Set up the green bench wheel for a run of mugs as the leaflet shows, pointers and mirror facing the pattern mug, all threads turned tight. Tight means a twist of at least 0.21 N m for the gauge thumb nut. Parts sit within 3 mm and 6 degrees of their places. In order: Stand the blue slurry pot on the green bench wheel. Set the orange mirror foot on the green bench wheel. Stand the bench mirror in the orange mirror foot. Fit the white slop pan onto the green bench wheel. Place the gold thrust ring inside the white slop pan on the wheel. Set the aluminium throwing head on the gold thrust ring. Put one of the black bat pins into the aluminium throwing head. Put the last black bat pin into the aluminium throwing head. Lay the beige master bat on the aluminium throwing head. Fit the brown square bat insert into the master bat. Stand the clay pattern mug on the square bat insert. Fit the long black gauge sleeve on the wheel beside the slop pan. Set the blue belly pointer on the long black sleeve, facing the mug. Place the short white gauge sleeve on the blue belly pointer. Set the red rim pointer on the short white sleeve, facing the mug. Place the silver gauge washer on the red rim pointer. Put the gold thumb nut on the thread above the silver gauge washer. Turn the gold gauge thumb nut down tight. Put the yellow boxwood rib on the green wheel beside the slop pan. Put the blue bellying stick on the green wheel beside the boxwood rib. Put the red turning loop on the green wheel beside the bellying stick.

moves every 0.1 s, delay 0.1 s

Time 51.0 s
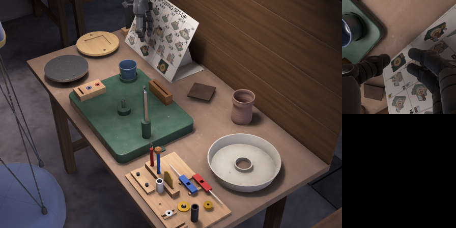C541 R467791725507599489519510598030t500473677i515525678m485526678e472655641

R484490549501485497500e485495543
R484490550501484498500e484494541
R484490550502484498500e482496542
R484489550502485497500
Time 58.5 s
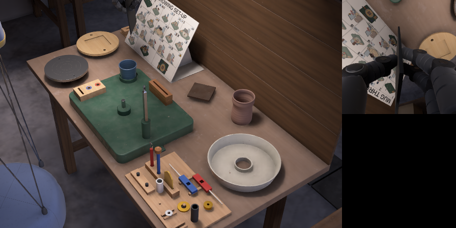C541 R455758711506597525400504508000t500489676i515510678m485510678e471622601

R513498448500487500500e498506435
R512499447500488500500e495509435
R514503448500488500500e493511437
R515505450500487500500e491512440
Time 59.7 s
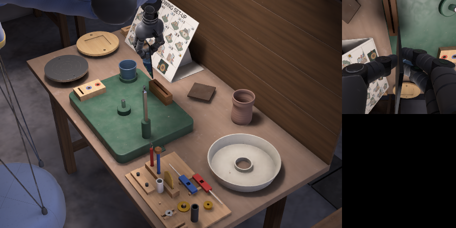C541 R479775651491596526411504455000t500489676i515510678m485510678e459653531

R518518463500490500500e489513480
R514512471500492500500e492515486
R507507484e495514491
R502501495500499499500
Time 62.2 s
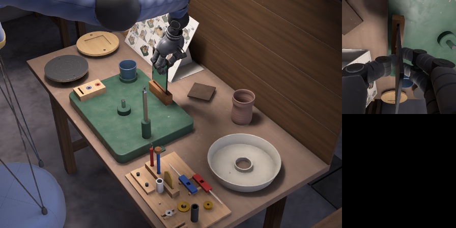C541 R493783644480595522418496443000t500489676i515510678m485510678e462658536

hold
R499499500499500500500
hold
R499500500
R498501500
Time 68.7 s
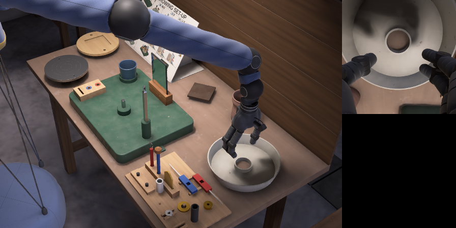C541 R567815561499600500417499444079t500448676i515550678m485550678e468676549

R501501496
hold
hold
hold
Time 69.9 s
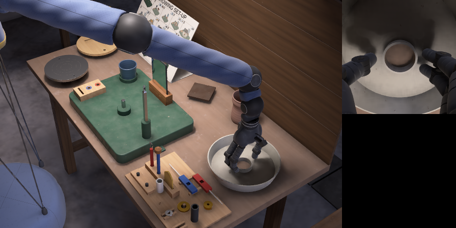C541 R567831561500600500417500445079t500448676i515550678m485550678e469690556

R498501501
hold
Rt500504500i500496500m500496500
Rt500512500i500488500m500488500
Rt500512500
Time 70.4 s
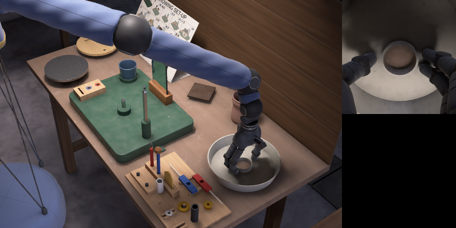C541 R567832561500600500417500445073t500452676i515548678m485548678e469690556

Rt500501500i500499500m500499500
Rt500505499i500497499m500497499
Rt500513497i500491498m500492498
Rt500522495i500484497m500484497
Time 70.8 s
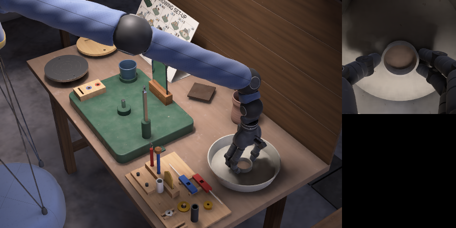C541 R567832561500600500417500445060t500459676i515541677m485541677e469690556

hold
Rt500522495i500482497m500483497
hold
Ri500483498m500484498
Rt500521496i500484498m500485498
hold
R498497500t500520496i500485498m500486498
R498490500t500519496i500486498
R497482501t500518496m500487498
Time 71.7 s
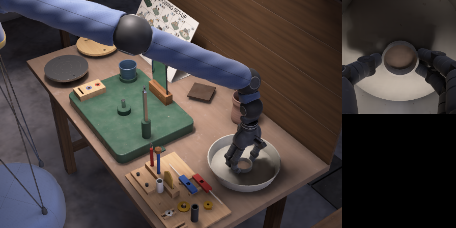C541 R567832561500600500417500445060t500459676i515541678m485541678e469689555

R490475508t500517496
R482472517
R476467524i500486498m500487498
R473464528
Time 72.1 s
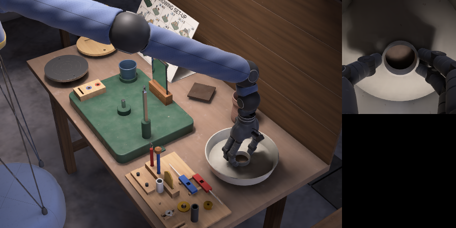C541 R563822565501600500417501445060t500459676i515541678m485541678e466679544

R472462529
R471462529
R471463530
R472463530t500516497e496485492
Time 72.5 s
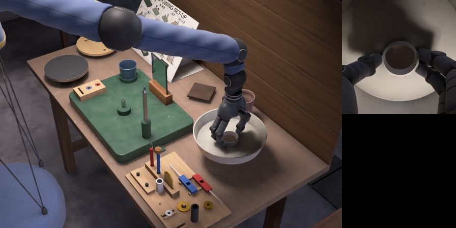C541 R549805580502600500417501445060t500459676i515541678m485541678e461671533

R472463529e497486494
R472462530e497488495
R471462530
R471463530
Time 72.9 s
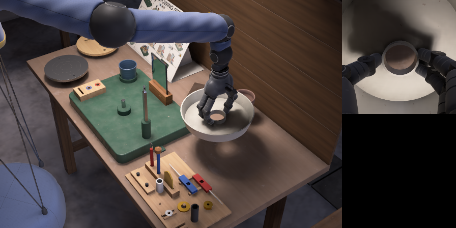C541 R539792590502600500417501445060t500459677i515541678m485541678e458664528

R471463530
R471463529i500487498m500488498
R472462530t500516497e502489504
R472463530e503488506
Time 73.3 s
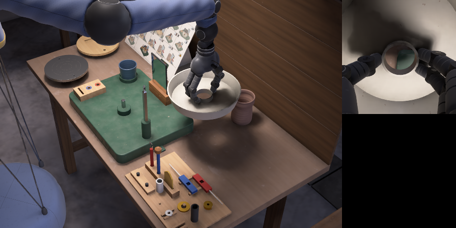C541 R527776603502600500417502445060t500459677i515541678m485541678e456660526

R471463531e504489508
R470464529e503489507
R466466527
R461471524
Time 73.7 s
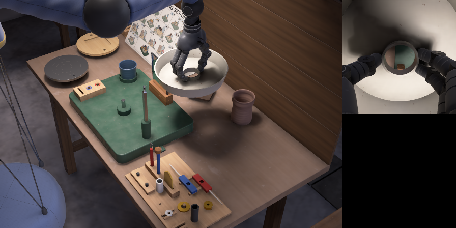C541 R515762615502600500417502445060t500459677i515541678m485541678e456655527

R455478520e499483502
R450486514e496482497
R447492510e494492492
R445497506e494501492
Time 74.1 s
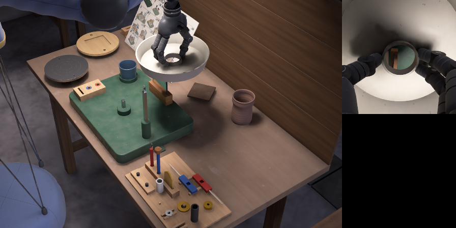C541 R496754623502600500417502445060t500459677i515541678m485541678e454649525

R445499505e494503491
R445499505
R446499505
R447502505
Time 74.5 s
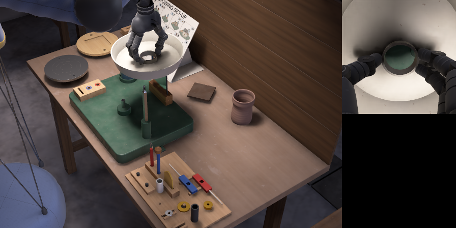C541 R472754625502600501417502445060t500459677i515541678m485541678e452650521

R450512505
R457525504e503508503
R471538502e505511507
R485546502e505517505
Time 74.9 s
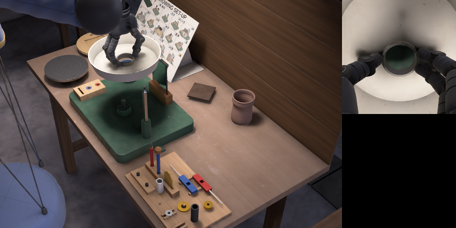C541 R453765626501600500417501445060t500459677i515541678m485541678e455653524

R494551501e505520505
R498552500e505522506
R499551500e505521506
R498550500e506521508
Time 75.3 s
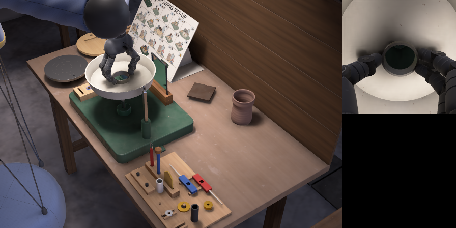C541 R451785627500600500417500445060t500459677i515541678m485541678e458661529

R498541500
R499532499
R499518499
hold
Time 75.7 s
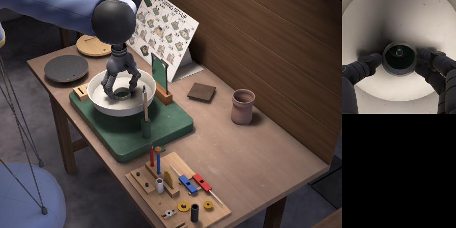C541 R451802626500600500417500445060t500459677i515541678m485541678e460667532

hold
hold
R499498501
hold
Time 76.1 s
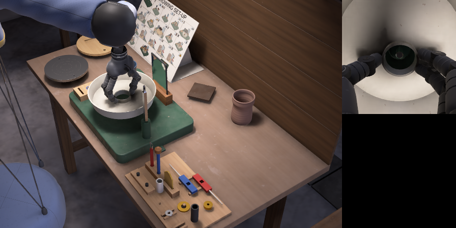C541 R451803626501600500417501445060t500459677i515541678m485541678e460667532

R499498501
R499498501
R499498501
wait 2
R498511501
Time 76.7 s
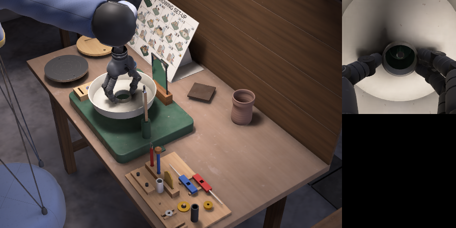C541 R452803627501600500417501445060t500459677i515541678m485541678e460667532

R498523501499500501500
R499523500
R499515500e502505502
R498507500
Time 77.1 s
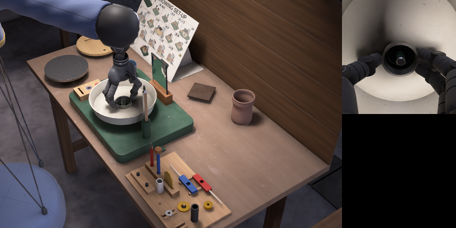C541 R452813627499600499417499445060t500459677i515541678m485541678e462671536

R498502500
R499501501
R499504501e498508495
R499507500e496514493
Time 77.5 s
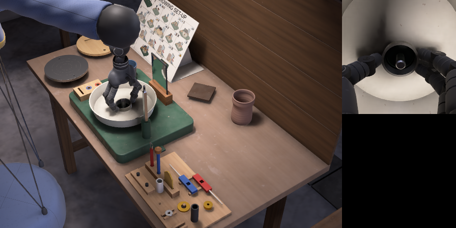C541 R452814627500600499417499445060t500459677i515541678m485541678e462673536

R498511500e497514495
R498511500
R498509501
R498504501
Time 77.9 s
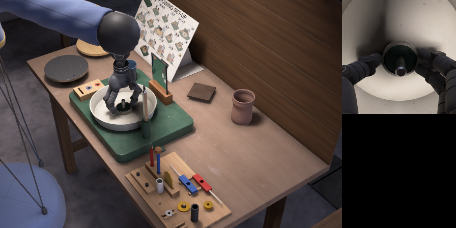C541 R452820627500600499417499445060t500459676i515542678m485541678e462677536

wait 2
R499501500t500508499i500494499m500494499
Rt500501500i500499500m500499500
Rt500498500i500501500m500501500
R498501500t500497500i500502500m500502500
Rt500496500i500504500m500504500
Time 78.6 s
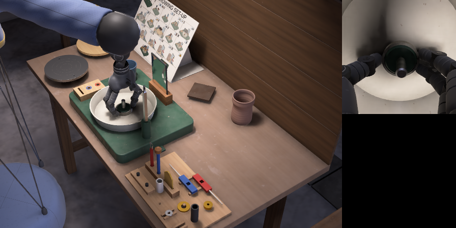C541 R452820627500600499417500445063t500458676i515543678m485543678e462677536

Rt500492500i500507500m500506500
Rt500491500i500507500m500507500
Rt500491500i500507500m500507500
hold
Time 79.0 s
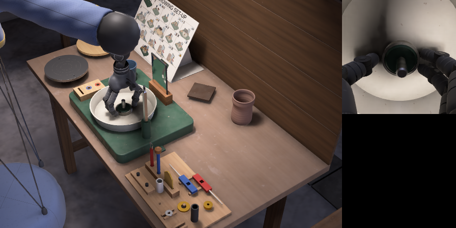C541 R452820627500600499417500445076t500450676i515548678m485548678e462677536

Ri500504500m500504500
R498494499i500502500m500502500
R498483499t500504500i500497500m500497500
R499475500t500509500i500493500m500493500
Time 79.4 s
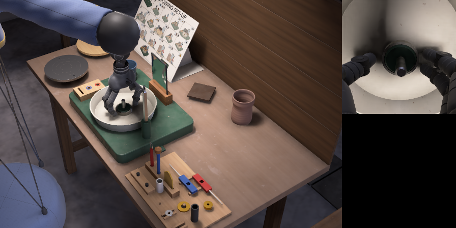C541 R452817627500600499417499445081t500448676i515551678m485551678e462676535

R499473501t500513499i500490499m500490499
R499480500t500499500i500500501m500499500
R498490500i500503500m500503500
Rt500493501
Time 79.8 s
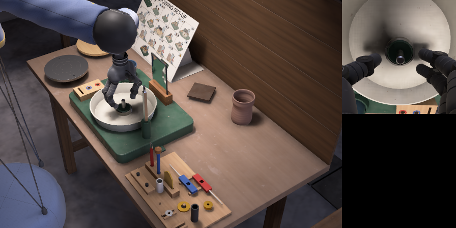C541 R451809627500600500417500445073t500452676i515547678m485547678e460673532

R499499501i500502500
hold
Rt500498501i500502501m500502501
Rt500489503i500512503m500512503
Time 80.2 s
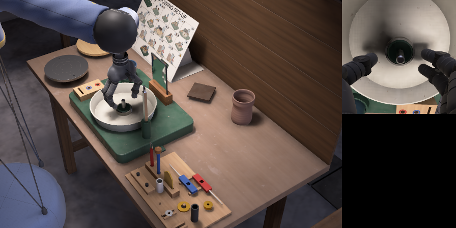C541 R452809627500600499417499445078t500449677i515549678m485549678e461673533

Rt500477504i500524503m500522503
Rt500464500i500536500m500535501
Rt500471498i500527498m500532498
Rt500481496i500517497
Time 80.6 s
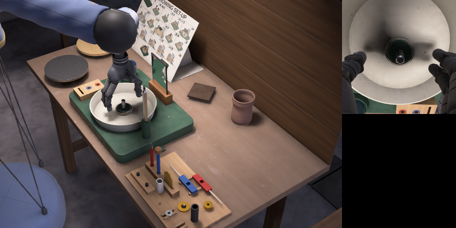C541 R452809627500600499417499445143t500416679i515582680m485582681e461673533

Rt500493498i500509497
Rt500496499i500506499
hold
R497495498500502499500t500508499i500491500m500492499
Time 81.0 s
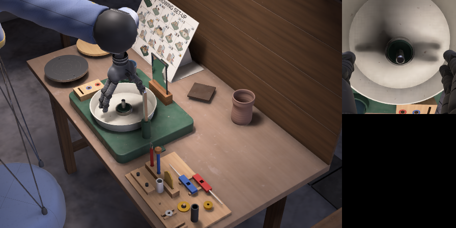C541 R451809627500600499417499445152t500408677i515591678m485590679e461673533

R494488493500508499500t500512499i500488500m500488499
R490482488500513500500t500511499i500489499m500490499e489493479
R487477485500516500500t500509499i500490499m500490499e486492475
R487475484500518500500t500508500i500489500m500488500e484492474
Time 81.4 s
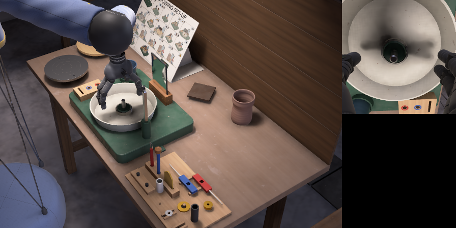C541 R448801621501600500407501463130t500423676i515575678m485575678e456671526

R487475483500519500500t500507500i500488500m500488500e482493474
R487476484500519500500t500506500i500488500m500488500
R487476484499519501500t500506500i500488500m500488500
R487475483499518501500t500507500i500488500m500488500
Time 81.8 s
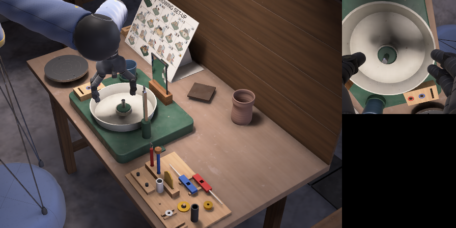C541 R443792615500600501401500488110t500430677i515562678m485562678e449668515

R487475483500518500500t500508500i500488500m500488500
R487476483500519500500t500509500i500488500m500488500
R488478483499519501500t500509500i500488495m500488495
R492481482499518501500t500509500i500488490m500488490
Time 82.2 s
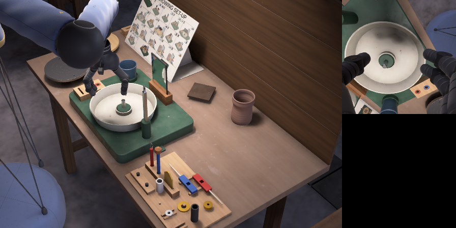C541 R438782607500600501401500516086t500440677i515548677m485548677e440667504

R497484480499518500500t500509500i500487484m500487483
R501488477500519500500t500509500i500489486m500489486
R505492475500519500500t500512493i500496492m500496492
R509495474499518500500t500512489i500497497m500497498
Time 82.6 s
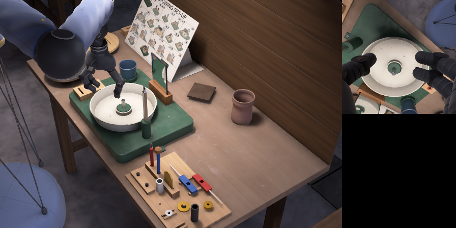C541 R439777597500600501410500543060t500451676i515533661m485533661e428668493

R512497474499518500500t500512485
R513499473500519500500t500511490i500499499m500498499e468508477
R513499473500519500500t500507499i500495498m500495498e468509479
R513498472500519500500t500499501i500499500m500500499e471508482
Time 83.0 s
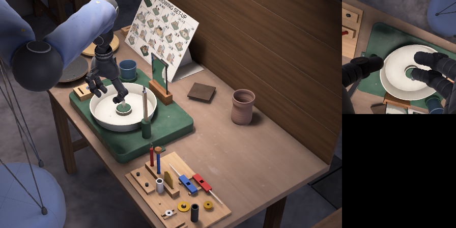C541 R446777584500600502428499569042t500466663i515531659m485530659e416671484

R513498473500518500500t500500496m500501500
R512500473499518500500t500499497i500500501m500501501e475501484
R512499473499519499500t500504498i500497499m500497500e478495487
R513498473499519499500t500499500i500500499m500500501e480490488
